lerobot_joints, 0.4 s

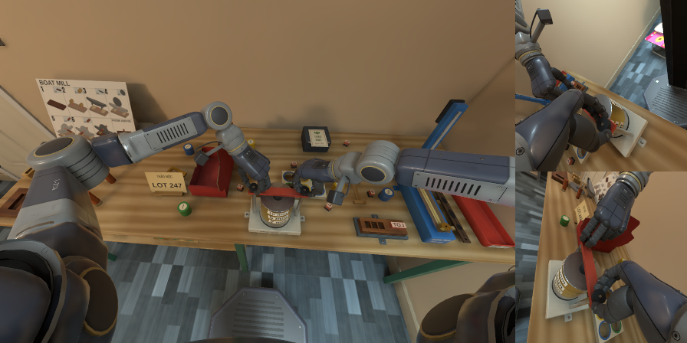R joints 53 99 -112 113 85 -30 7, 428 -111 208, 0 0 -100, 58 81 0, 19, tips 14 28 124, 24 61 125, 7 64 126, -10 42 56, -22 42 51. L joints 33 78 -90 84 112 -74 -70, 428 44 208, 0 0 -100, 44 90 0, 19, tips 17 -29 124, 25 -62 125, 6 -64 125, -10 -43 56, -22 -41 51. Torso joints 639. Base. Camera 108 6 712, 60 5 -80, 8 -100 0
{"right_j1.pos": 53.1, "right_j2.pos": 99.3, "right_j3.pos": -111.5, "right_j4.pos": 113.1, "right_j5.pos": 85.5, "right_j6.pos": -29.6, "right_j7.pos": 7.3, "right_grip.pos": 20, "right_thumb_x.pos": 14.1, "right_thumb_y.pos": 28.4, "right_thumb_z.pos": 124.1, "right_index_x.pos": 24.0, "right_index_y.pos": 61.4, "right_index_z.pos": 125.2, "right_middle_x.pos": 6.5, "right_middle_y.pos": 63.5, "right_middle_z.pos": 125.5, "right_ring_x.pos": -9.7, "right_ring_y.pos": 42.1, "right_ring_z.pos": 56.0, "right_little_x.pos": -22.0, "right_little_y.pos": 41.8, "right_little_z.pos": 50.8, "left_j1.pos": 32.7, "left_j2.pos": 78.3, "left_j3.pos": -89.8, "left_j4.pos": 84.1, "left_j5.pos": 112.4, "left_j6.pos": -74.1, "left_j7.pos": -69.6, "left_grip.pos": 20, "left_thumb_x.pos": 16.5, "left_thumb_y.pos": -29.1, "left_thumb_z.pos": 123.7, "left_index_x.pos": 24.5, "left_index_y.pos": -62.3, "left_index_z.pos": 124.9, "left_middle_x.pos": 5.6, "left_middle_y.pos": -63.6, "left_middle_z.pos": 125.2, "left_ring_x.pos": -9.7, "left_ring_y.pos": -42.7, "left_ring_z.pos": 56.0, "left_little_x.pos": -21.9, "left_little_y.pos": -41.4, "left_little_z.pos": 50.9, "t1.pos": 638.9, "forward.pos": 0.0, "left.pos": 0.0, "turn_left.pos": 0.0}

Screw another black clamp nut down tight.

{"right_j1.pos": 52.5, "right_j2.pos": 86.3, "right_j3.pos": -105.1, "right_j4.pos": 120.8, "right_j5.pos": 48.8, "right_j6.pos": -54.3, "right_j7.pos": 55.4, "right_grip.pos": 4, "right_thumb_x.pos": 20.3, "right_thumb_y.pos": 56.6, "right_thumb_z.pos": 114.1, "right_index_x.pos": 21.1, "right_index_y.pos": 47.8, "right_index_z.pos": 120.2, "right_middle_x.pos": 5.5, "right_middle_y.pos": 47.8, "right_middle_z.pos": 118.6, "right_ring_x.pos": -10.7, "right_ring_y.pos": 43.1, "right_ring_z.pos": 56.0, "right_little_x.pos": -21.7, "right_little_y.pos": 41.9, "right_little_z.pos": 50.8, "left_j1.pos": 21.9, "left_j2.pos": 79.0, "left_j3.pos": -88.7, "left_j4.pos": 71.2, "left_j5.pos": 115.4, "left_j6.pos": -90.9, "left_j7.pos": -94.3, "left_grip.pos": 4, "left_thumb_x.pos": 15.5, "left_thumb_y.pos": -53.5, "left_thumb_z.pos": 114.8, "left_index_x.pos": 21.3, "left_index_y.pos": -49.2, "left_index_z.pos": 119.8, "left_middle_x.pos": 5.2, "left_middle_y.pos": -50.9, "left_middle_z.pos": 119.6, "left_ring_x.pos": -9.9, "left_ring_y.pos": -42.2, "left_ring_z.pos": 56.3, "left_little_x.pos": -21.6, "left_little_y.pos": -41.5, "left_little_z.pos": 50.8, "t1.pos": 643.3, "forward.pos": 0.0, "left.pos": -0.1, "turn_left.pos": 0.0}
